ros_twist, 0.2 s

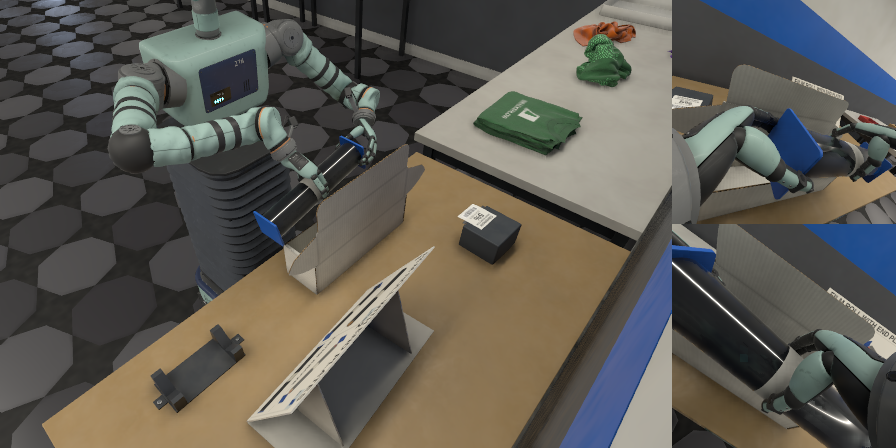R 475 -54 1005, 1 25 -97, 100 0 1, 60, tips 6 2 104, 17 74 105, 3 75 106. L 471 87 1034, 0 -93 -36, -100 -2 4, 73, tips 11 4 104, 17 -84 105, 3 -77 106. Base. Camera 1113 -639 1705, -50 52 -69, 73 69 -1

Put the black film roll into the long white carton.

right_twist: {linear: {x: 0.000, y: 0.000, z: 0.000}, angular: {x: 0.00, y: 0.00, z: 0.00}}
right_gripper: {position: 0.045}
right_thumb: {thumb_x: -0.005, thumb_y: 0.001, thumb_z: 0.000}
right_index: {index_x: 0.000, index_y: 0.000, index_z: 0.000}
right_middle: {middle_x: 0.000, middle_y: 0.000, middle_z: 0.000}
left_twist: {linear: {x: 0.002, y: 0.060, z: 0.010}, angular: {x: 0.00, y: 0.00, z: 0.00}}
left_gripper: {position: 0.057}
left_thumb: {thumb_x: 0.000, thumb_y: 0.000, thumb_z: 0.000}
left_index: {index_x: 0.000, index_y: 0.000, index_z: 0.000}
left_middle: {middle_x: 0.000, middle_y: 0.000, middle_z: 0.000}
cmd_vel: {linear: {x: 0.000, y: 0.000}, angular: {z: 0.00}}
